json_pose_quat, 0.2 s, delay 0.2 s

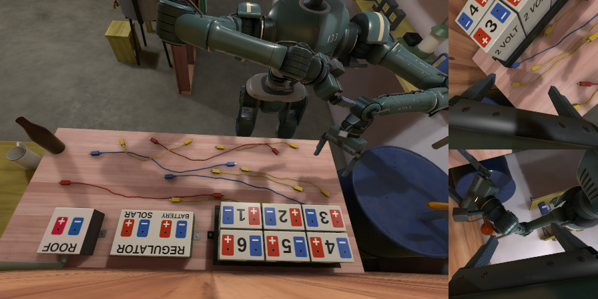R 317 53 444, -21 86 -46, -98 -16 14, 110. L 438 114 206, 44 -15 -89, -81 -48 -32, 110. Base. Camera 764 -301 836, -49 4 -87, -2 100 6
{"right": {"position": [0.317, 0.053, 0.444], "rotation": [0.287, -0.627, 0.581, 0.433], "gripper": 0.110}, "left": {"position": [0.438, 0.114, 0.206], "rotation": [0.051, -0.829, 0.506, -0.232], "gripper": 0.110}, "base": [0.000, 0.000, 0.000]}

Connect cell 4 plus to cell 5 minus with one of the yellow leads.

{"right": {"position": [0.406, 0.060, 0.455], "rotation": [0.274, -0.210, 0.754, 0.559]}}
